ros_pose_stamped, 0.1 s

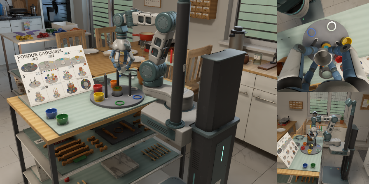R 426 96 213, 0 1 -100, 87 49 0, 52, tips 0 -35 157, 36 0 157, 0 36 158, -36 0 157. Base. Camera -762 990 673, 70 -60 -39, -65 -76 1
pose: {position: {x: 0.4264, y: 0.0962, z: 0.2131}, orientation: {x: -0.507, y: -0.862, z: -0.003, w: 0.003}}
gripper: {position: 0.0523}
thumb: {thumb_x: 0.0000, thumb_y: -0.0352, thumb_z: 0.1572}
index: {index_x: 0.0358, index_y: 0.0000, index_z: 0.1572}
middle: {middle_x: 0.0000, middle_y: 0.0361, middle_z: 0.1576}
ring: {ring_x: -0.0355, ring_y: 0.0000, ring_z: 0.1573}
base: {forward: 0.0000, left: 0.0000, turn_left: 0.000}

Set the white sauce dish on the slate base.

pose: {position: {x: 0.4480, y: 0.0357, z: 0.2030}, orientation: {x: -0.522, y: -0.853, z: -0.001, w: 0.000}}
gripper: {position: 0.0376}
thumb: {thumb_x: 0.0000, thumb_y: -0.0238, thumb_z: 0.1532}
index: {index_x: 0.0176, index_y: 0.0000, index_z: 0.1509}
middle: {middle_x: 0.0000, middle_y: 0.0169, middle_z: 0.1503}
ring: {ring_x: -0.0177, ring_y: 0.0000, ring_z: 0.1505}
